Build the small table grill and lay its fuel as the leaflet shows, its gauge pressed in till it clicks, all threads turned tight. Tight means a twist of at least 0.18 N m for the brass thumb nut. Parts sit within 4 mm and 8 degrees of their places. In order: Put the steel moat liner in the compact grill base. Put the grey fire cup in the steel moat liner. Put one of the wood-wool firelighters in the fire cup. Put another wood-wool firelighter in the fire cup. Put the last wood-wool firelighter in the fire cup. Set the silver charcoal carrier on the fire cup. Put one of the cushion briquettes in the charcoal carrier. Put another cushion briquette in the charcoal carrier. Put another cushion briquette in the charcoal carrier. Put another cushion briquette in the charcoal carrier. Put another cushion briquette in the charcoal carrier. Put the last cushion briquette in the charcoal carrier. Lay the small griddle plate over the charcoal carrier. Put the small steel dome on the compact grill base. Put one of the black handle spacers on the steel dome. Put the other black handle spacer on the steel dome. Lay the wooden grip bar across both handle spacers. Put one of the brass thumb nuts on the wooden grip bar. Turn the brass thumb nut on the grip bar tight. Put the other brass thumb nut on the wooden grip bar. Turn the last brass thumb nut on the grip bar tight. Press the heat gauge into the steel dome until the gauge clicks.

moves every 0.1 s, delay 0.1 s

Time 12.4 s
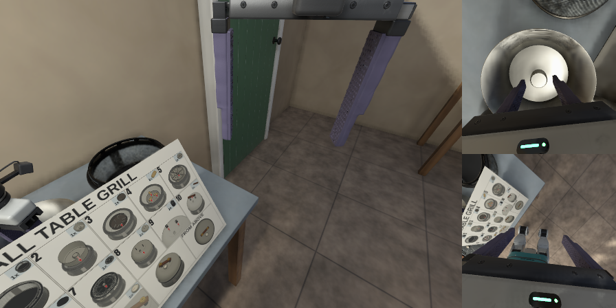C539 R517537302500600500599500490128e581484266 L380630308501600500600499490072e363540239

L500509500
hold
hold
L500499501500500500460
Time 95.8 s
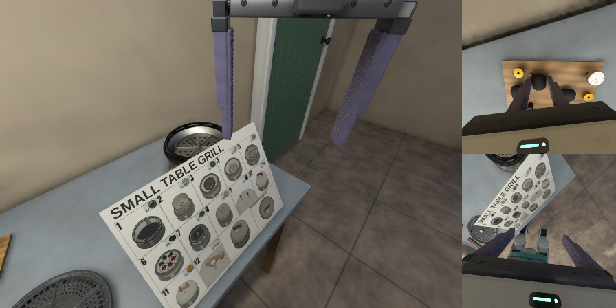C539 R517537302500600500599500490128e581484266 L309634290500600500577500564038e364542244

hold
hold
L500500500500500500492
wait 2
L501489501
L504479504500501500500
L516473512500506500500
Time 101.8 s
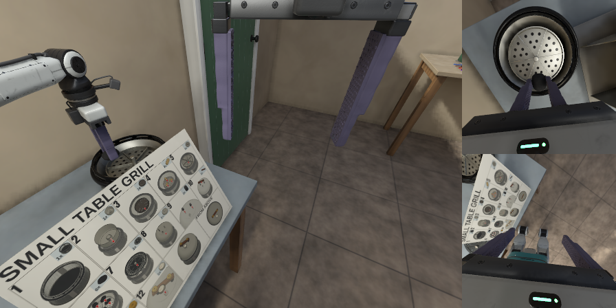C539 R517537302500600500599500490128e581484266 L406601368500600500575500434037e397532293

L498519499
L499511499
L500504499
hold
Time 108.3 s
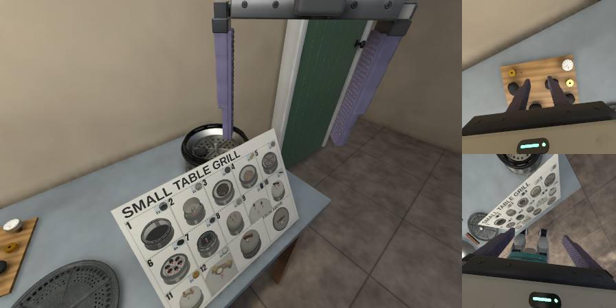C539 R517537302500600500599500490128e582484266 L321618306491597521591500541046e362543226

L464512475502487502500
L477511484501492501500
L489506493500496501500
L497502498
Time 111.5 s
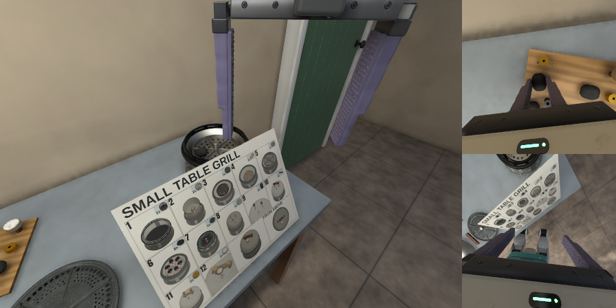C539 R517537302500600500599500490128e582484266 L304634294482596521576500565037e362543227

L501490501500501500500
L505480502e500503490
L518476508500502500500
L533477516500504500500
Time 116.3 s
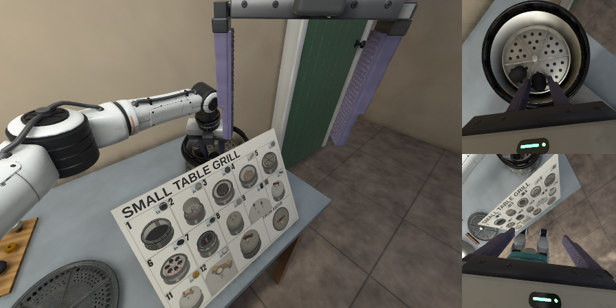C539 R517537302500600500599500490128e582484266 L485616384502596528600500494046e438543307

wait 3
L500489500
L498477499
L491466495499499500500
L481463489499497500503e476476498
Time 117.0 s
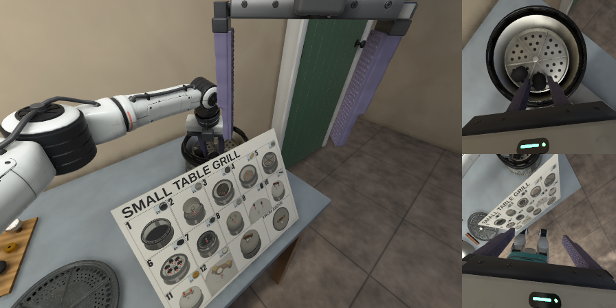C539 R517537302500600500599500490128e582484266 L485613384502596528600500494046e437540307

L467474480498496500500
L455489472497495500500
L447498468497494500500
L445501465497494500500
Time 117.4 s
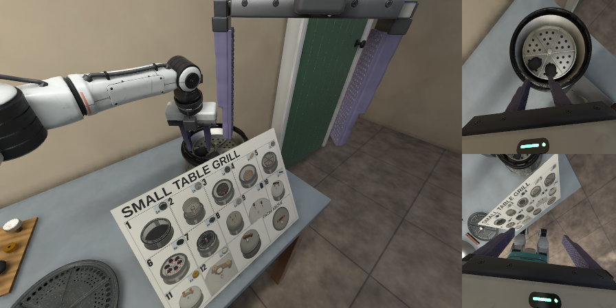C539 R517537302500600500599500490128e582484266 L472600376500597526600500500049e420533304

L444504464497494500500e445499474
L444507465496493500500e450498470
L443509465496493500500
L443509464496494500500
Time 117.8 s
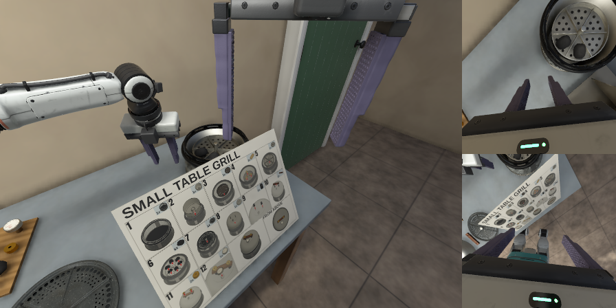C539 R517537302500600500599500490128e582484266 L448601361498597523600500509049e396532293

L443508465497494500500
L444509465497493500500
L444509465496493500500
L444508465496494499500e472504455
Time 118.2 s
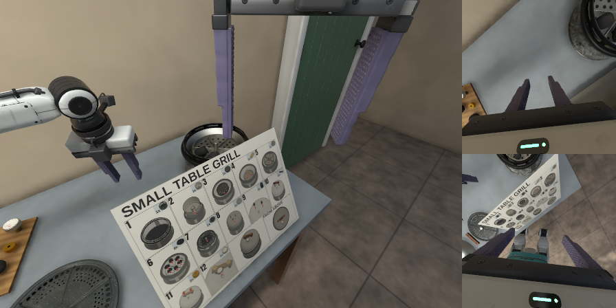C539 R517537302500600500599500490128e582484266 L424604346497598519598500519049e378535275

L445508465497494499500
L445508465497493500500
L445509465497493500500
L445508466497494500500
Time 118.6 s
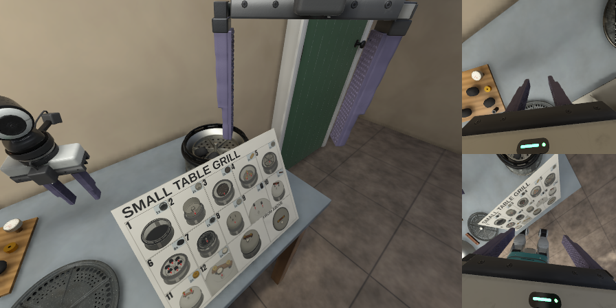C539 R517537302500600500599500490128e582484266 L399608330496599514596499528049e367538255

L444508465497494500500
L444508465497493499500
L445508466497493499500
L445508466497494500500
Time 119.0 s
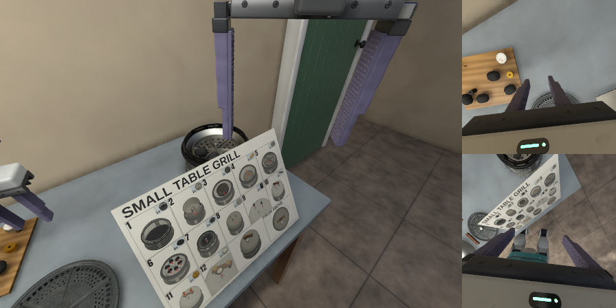C539 R517537302500600500599500490128e582484266 L375612315497599510593499538049e363541235

L445508465497494500500e502507471
L445508465497493499500
L445508466498493499500
L445508466498494500500
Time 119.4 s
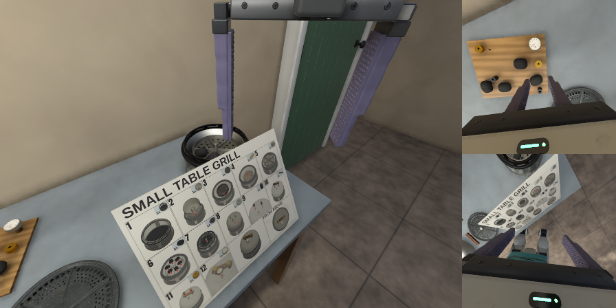C539 R517537302500600500599500490128e582484266 L351616300498600506589499546049e363544222

L445508466498494500500
L445508466497494500500
L449509468497494499500
L455509472498494499500
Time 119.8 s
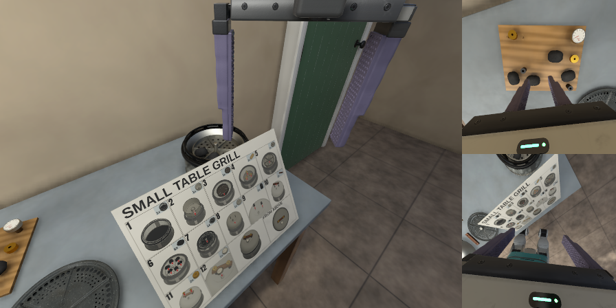C539 R517537302500600500599500490128e582484266 L327619285499600502584499554049e363543218

L467511479499496500500e499503508
L479512488499498501500e500504507
L490507496
L497502499
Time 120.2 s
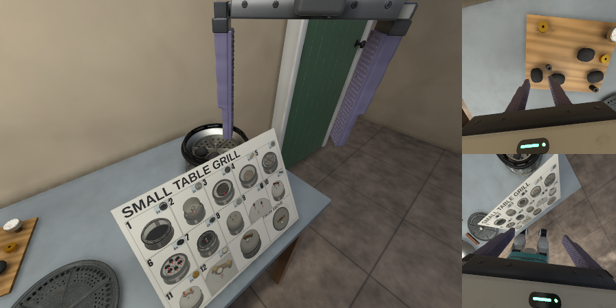C539 R517537302500600500599500490128e582484266 L312624275501600500580499559049e363544221

hold
hold
L501508500
L501516500500501500500
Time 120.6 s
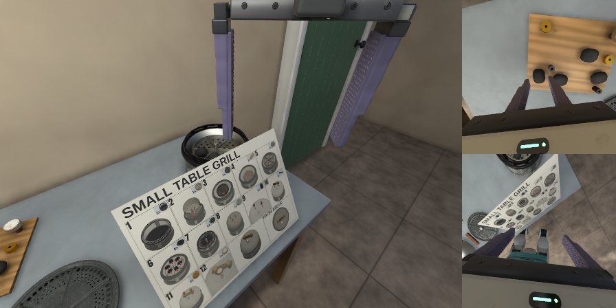C539 R517537302500600500599500490128e582484266 L311624275500600500580500559049e363544222

L500521500
L500522500
L500515500
L500507500
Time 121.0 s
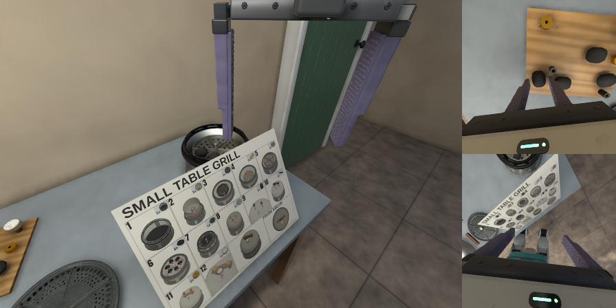C539 R517537302500600500599500490128e582484266 L312633275500600500581500559049e363544224

hold
hold
L500500500500500500483
hold
hold
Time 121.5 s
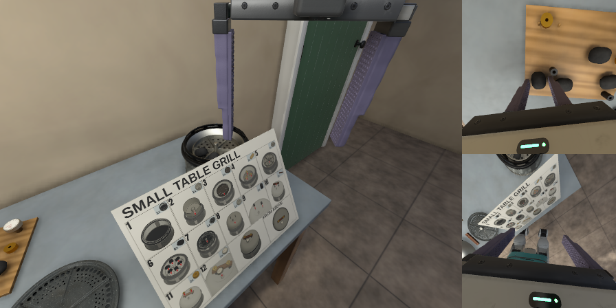C539 R517537302500600500599500490128e582484266 L312634275500600500581500559049e363544225

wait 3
L500500500500500500492
hold
hold
L500489501
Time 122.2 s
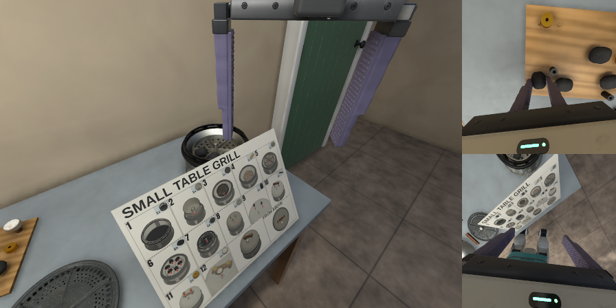C539 R517537302500600500599500490128e582484266 L312635275500600500581500559037e363544225

L503477502
L515469508
L528466516
L538464523
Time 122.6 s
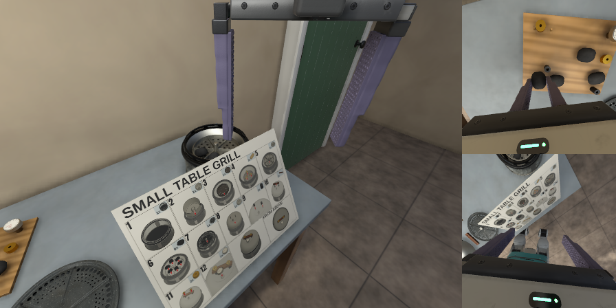C539 R517537302500600500599500490128e582484267 L316624278500600500581500559037e363544221

L545464527
L548465529e500500502
L549465529e499502509
L549465529
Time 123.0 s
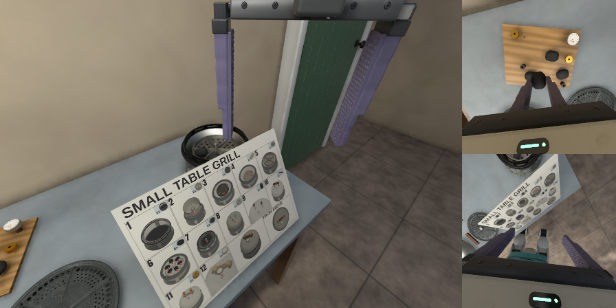C539 R517537302500600500599500490128e582484266 L335608289499600500581501559037e363542219

L549465530
L549465530
L548464529
L548465529
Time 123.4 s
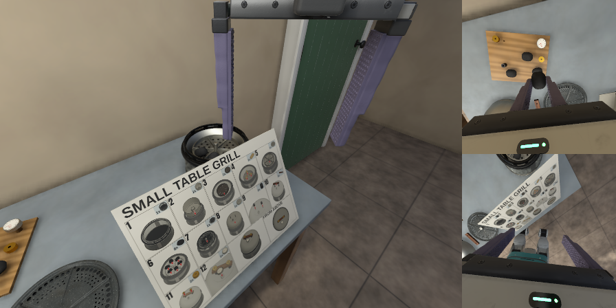C539 R517537302500600500599500490128e582484266 L356593302499600500581501559037e362541227

L548465529
L548465529
L548465529
L546466528
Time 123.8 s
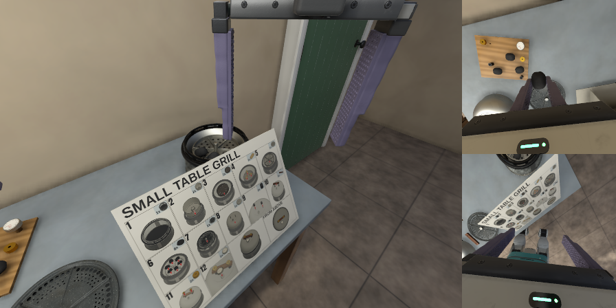C539 R517537302500600500599500490128e582484266 L377577314500600500581500559037e364538243

L542469526e514483538
L532477519e512483527
L520484513e509486517
L510492506
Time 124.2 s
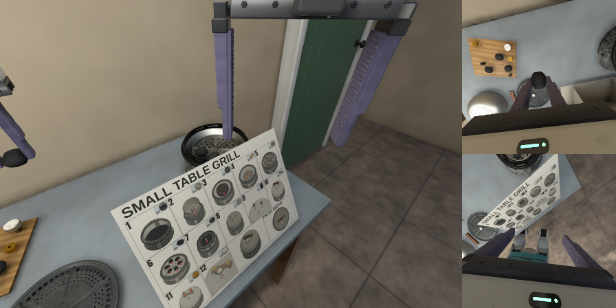C539 R517537302500600500599500490128e581484266 L393565324500600500581500559037e369531260

L503498502
hold
hold
B499500499
B493500493
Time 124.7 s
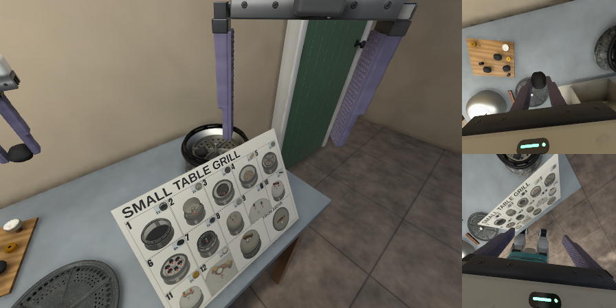C539 R517537302500600500599500490128e582484266 L395564325500600500581500559037e370529262

B481500482
B468501470
R501498497 L501498498 B456502459
R501499498 B447502450
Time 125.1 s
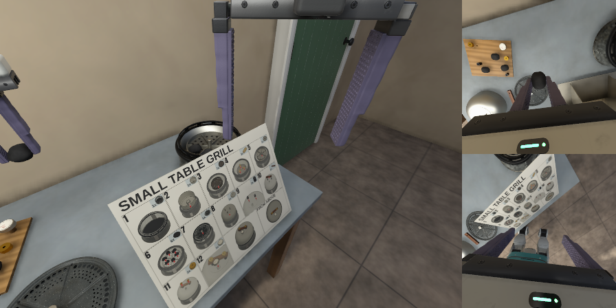C539 R517537302500600500599500490128e582484266 L395564325500600500581500559037e370529261

L501500500 B440503444
L501499500 B437503441
B438503442
B442503445
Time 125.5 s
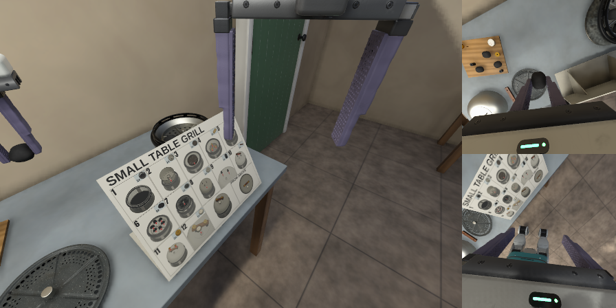C539 R517537302500600500599500490128e582484266 L395564325500600500581500559037e370529262

L500501501500501500500 B449503451
B458502460
L499501501500500500500 B470501471
B483501483
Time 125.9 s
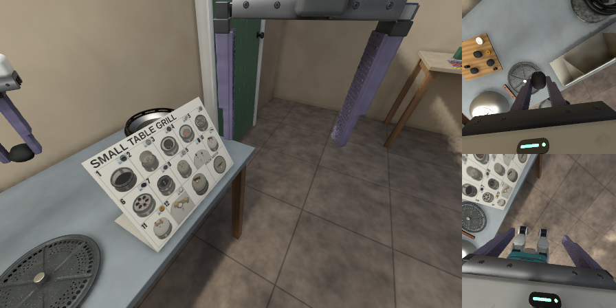C539 R517537302500600500599500490128e582484267 L395564326500600500581500558037e371529263

R499501502 L498501501 B496500493
B508500494
B520500488
L501500501 B531499479
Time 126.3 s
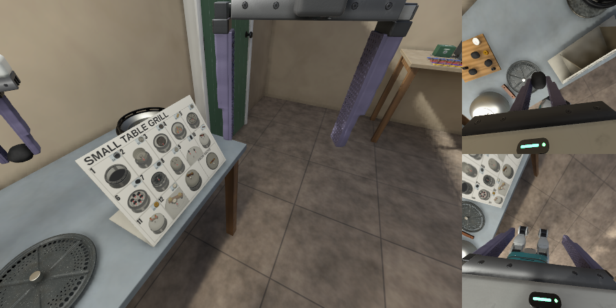C539 R517537302500600501599500490128e582484267 L395564325500600500581500558037e371529262

L502500502 B540499472
B549498466
B556498461
R501500501 B561498457
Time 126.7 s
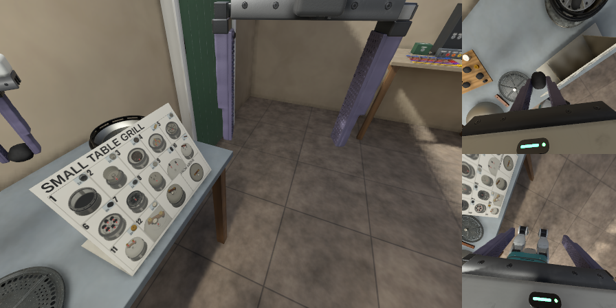C539 R517537302500600500599500490128e582484267 L395564325500600500581500558037e371529262

B564497455
B566497454
L501500500 B566497455
B563497456
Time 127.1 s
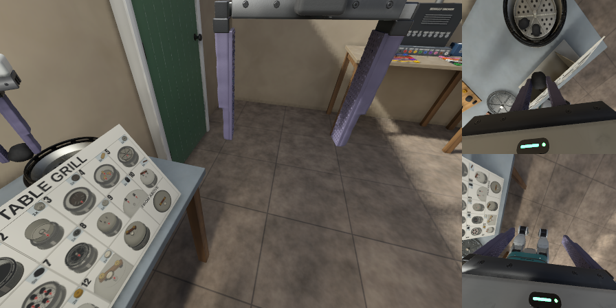C539 R517537302500600500599500490128e582484266 L395564325500600500581500558037e371529262

L500500500 B559498459
B553498463
B545499469
B536499475
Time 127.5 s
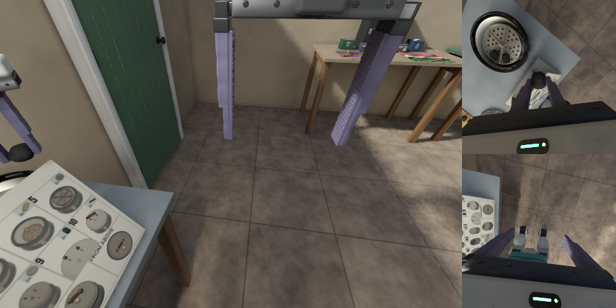C539 R517537302500600500599500490128e582484266 L395564325500600500581500558037e371529262

L499499498 B525499482
B514500490
R499499498 L499499498 B505500498
B502500506
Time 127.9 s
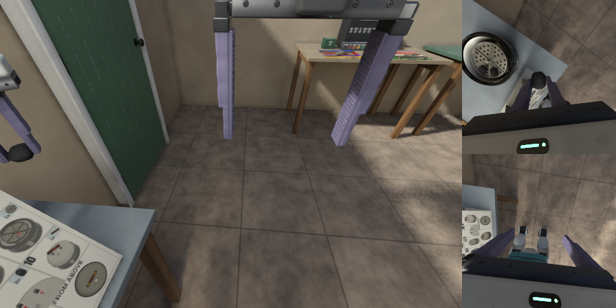C539 R517537302500600500599500490128e582484266 L395564325500600499581501558037e370529262

B504500516
B508501526
R499501502 L499501500 B511501534
B513500542
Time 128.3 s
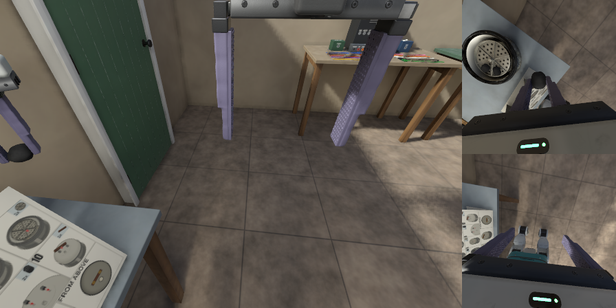C539 R517537302500600500599500490128e581484266 L395564325500600500581500558037e370529262

B515500550
B518501558
L499500500 B520501564
B521501570
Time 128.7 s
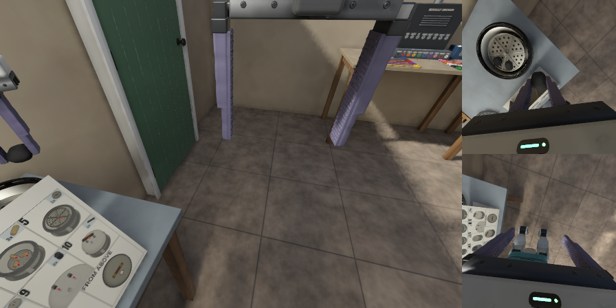C539 R517537302500600500599500490128e581484267 L395564325500600500581500558037e370529262

B522502574
L500500499500499500500 B523502577
R499500500 B524502579
B524502581
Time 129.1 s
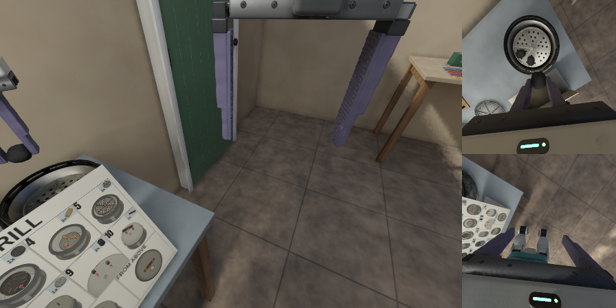C539 R517537302500600500599500490128e580484270 L394564325500600500581500559037e369529259

B524502581
B524501580
B524501579
B523502576
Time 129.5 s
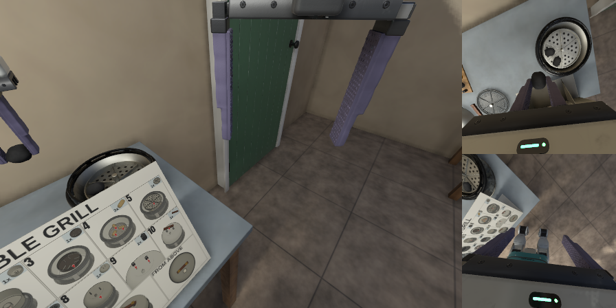C539 R517537302500600500599500490128e581484267 L394564325500600500581500559037e370529261

B521502571
B520501566
B518501560
B516501553
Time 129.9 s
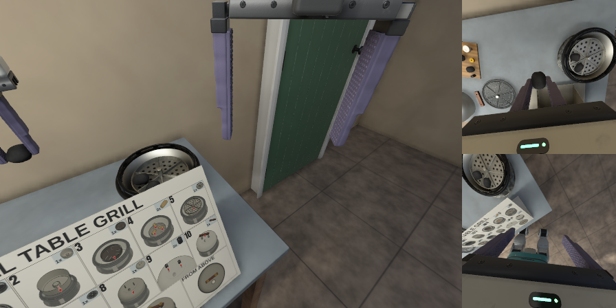C539 R517537302500600500599500490128e582484267 L394564325500600500581500559037e370529261

B513501545
L500500500 B511500537
L501499500 B509500529
R501500500 B506500520
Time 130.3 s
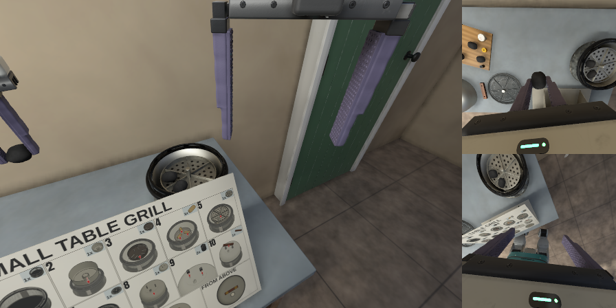C539 R517537302500600500599500490128e582484267 L394564325500600500581500559037e370529261

R501500500 L501500501 B503500511
L501500500500501500500
hold
hold
